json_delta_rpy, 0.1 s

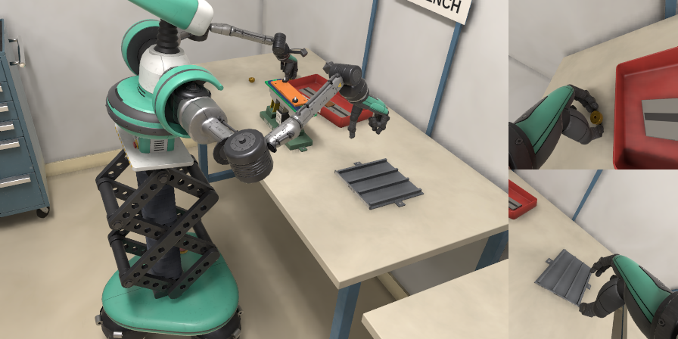R 490 -410 1074, 1 0 -100, 100 -1 1, 65, tips 15 6 125, 24 86 126, 6 87 125, -10 40 66, -21 39 59. L 674 355 868, 0 0 -100, -77 -63 0, 35, tips 15 -22 124, 24 -72 125, 6 -72 125, -10 -40 66, -22 -39 60. Base. Camera -279 -1309 1750, 35 73 -58, 91 -41 2

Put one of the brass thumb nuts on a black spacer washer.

{"left": {"grip": 0.34, "thumb": {"thumb_x": -0.1, "thumb_y": -2.6, "thumb_z": 0.0}, "index": {"index_x": 0.0, "index_y": 2.1, "index_z": -0.1}, "middle": {"middle_x": 0.0, "middle_y": 2.5, "middle_z": 0.0}}}
